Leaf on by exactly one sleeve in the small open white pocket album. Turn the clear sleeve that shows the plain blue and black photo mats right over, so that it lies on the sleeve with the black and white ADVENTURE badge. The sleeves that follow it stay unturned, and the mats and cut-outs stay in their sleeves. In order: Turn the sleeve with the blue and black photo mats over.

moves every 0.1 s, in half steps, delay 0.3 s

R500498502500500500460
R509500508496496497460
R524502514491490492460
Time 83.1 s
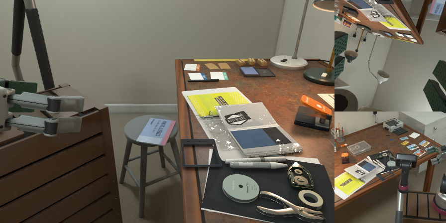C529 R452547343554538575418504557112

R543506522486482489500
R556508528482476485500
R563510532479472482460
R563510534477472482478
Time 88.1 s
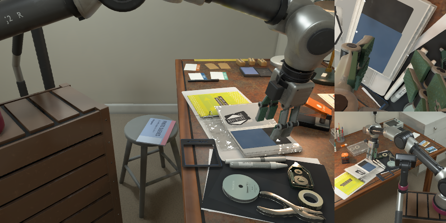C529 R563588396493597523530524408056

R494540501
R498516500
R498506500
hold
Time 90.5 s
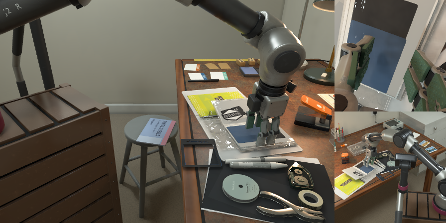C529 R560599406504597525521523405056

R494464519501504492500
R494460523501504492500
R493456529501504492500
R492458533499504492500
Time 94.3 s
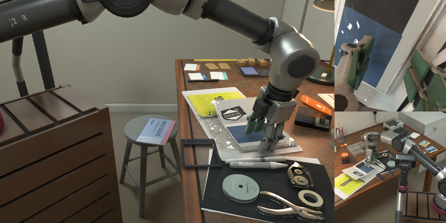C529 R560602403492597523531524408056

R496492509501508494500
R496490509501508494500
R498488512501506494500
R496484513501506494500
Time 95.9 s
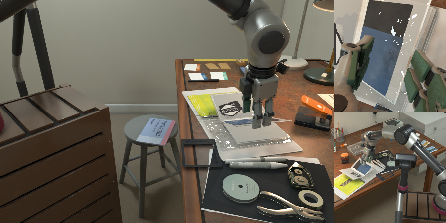C529 R558590414514596526518523405056

R487462548490502490500
R484470554486500489500
R485478558482500489500
R487486550484500489500
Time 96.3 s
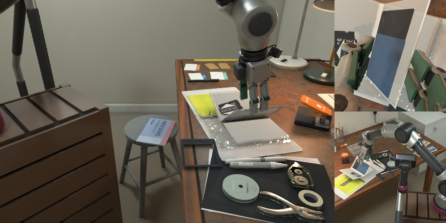C529 R556582422520595523518520404056

R493490529
hold
hold
R496498499500500500500
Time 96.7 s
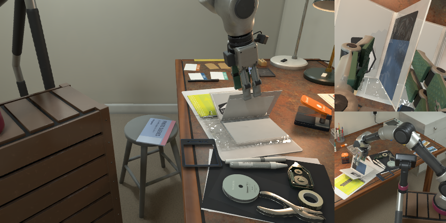C529 R554578433527595513519508402056

R498496500498500500474
R501494506490500498500
R505490517480500496500
R498496542475500493500
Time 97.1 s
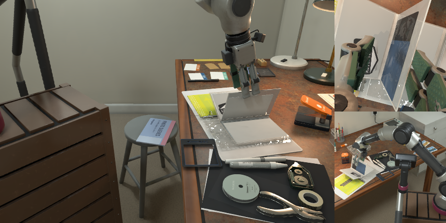C529 R554578434528595512519507402056

R490502565473500493500
R480514576475500493500
R481522570481500494500
R485534552488500498500
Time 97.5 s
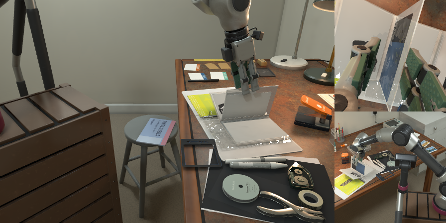C529 R555577437530595501519496402031

R488538534494500499500
R492540509
R497536491498500498500
R500530476
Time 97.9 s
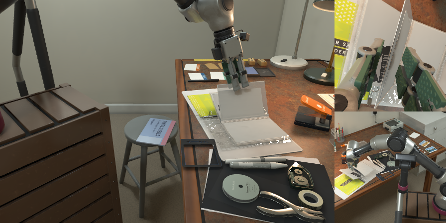C529 R551582450532594488519481404030

R501522472496500499500
R500512476496500499500
R499508486496500499500
R498502498
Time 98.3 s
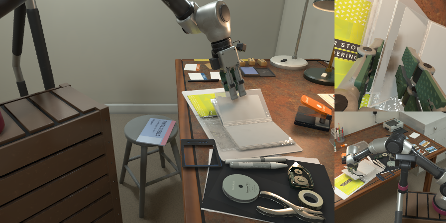C529 R551590450533593486518479404030

R497496508
R495488515
R493482517
hold
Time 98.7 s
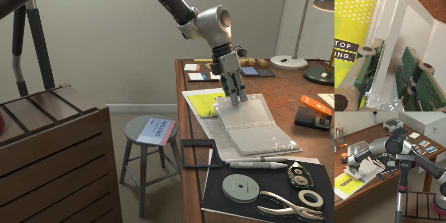C529 R551593447533593484518477404030

R497492504
hold
hold
hold
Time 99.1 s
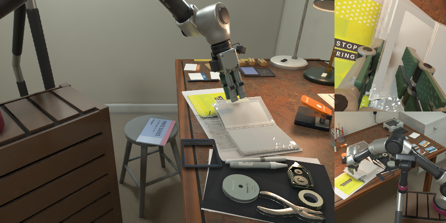C529 R551591449533593484518477404030

R489458504498500498540
R479418504498500498540
R467388502500500500540
R460390495500500502540
R456400494500500500540
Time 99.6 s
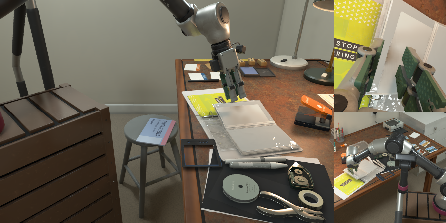C529 R551589449533593484518477404030

R459416493500500500536
R472450495
R488478498
hold
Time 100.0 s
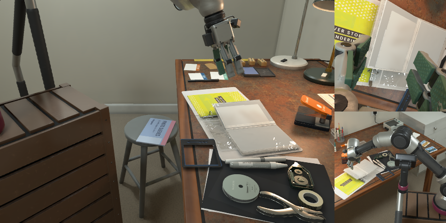C529 R544568449534593484518477405069

hold
hold
hold
hold
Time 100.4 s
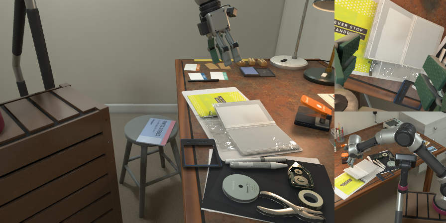C529 R541562449534593484519477405089

hold
hold
hold
hold
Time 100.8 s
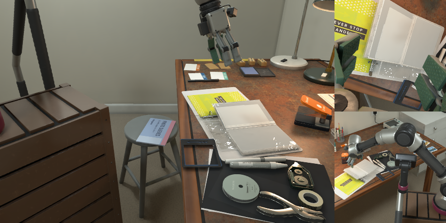C529 R541562449533593484518477405089

hold
hold
hold
hold
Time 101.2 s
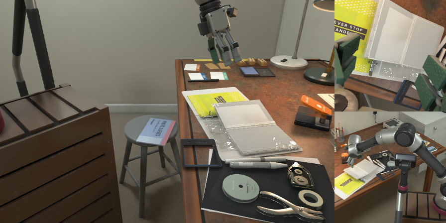C529 R541562449533593484518477405089

done
